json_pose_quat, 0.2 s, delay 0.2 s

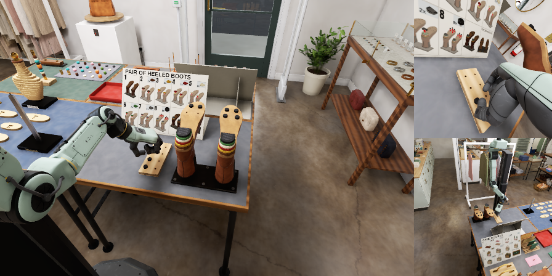R 33 499 51, 0 0 -100, 68 73 0, 10, tips 22 36 129, 23 77 131, 8 53 89, -13 49 79. Base. Camera 500 -42 714, -27 71 -65, 93 36 1
{"arm": {"position": [0.033, 0.499, 0.051], "rotation": [0.000, 0.366, 0.931, 0.000], "gripper": 0.010, "thumb": [0.022, 0.036, 0.129], "index": [0.023, 0.077, 0.131], "middle": [0.008, 0.053, 0.089], "ring": [-0.013, 0.049, 0.079]}, "base": [0.000, 0.000, 0.000]}

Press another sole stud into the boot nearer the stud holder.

{"arm": {"position": [0.033, 0.499, 0.020], "rotation": [0.001, 0.366, 0.931, -0.001], "thumb": [0.022, 0.036, 0.128], "index": [0.023, 0.076, 0.131], "ring": [-0.013, 0.049, 0.078]}}
